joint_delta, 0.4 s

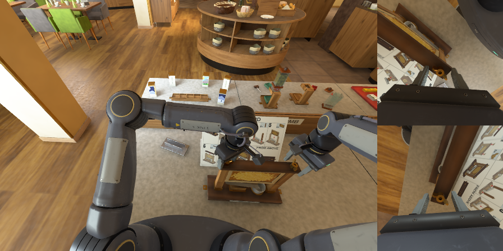R joints 11 3 -10 111 -20 60 53, 346 -372 1058, 0 1 -100, 90 43 1, 57. L joints -14 63 65 91 120 -88 -54, 345 -123 1057, 0 1 -100, -56 83 0, 57. Torso joints 572. Base. Camera 51 3 1584, 66 4 -75, 6 -100 0

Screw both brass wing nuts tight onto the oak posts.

R501500503500496501429455 L496491487500510512580443
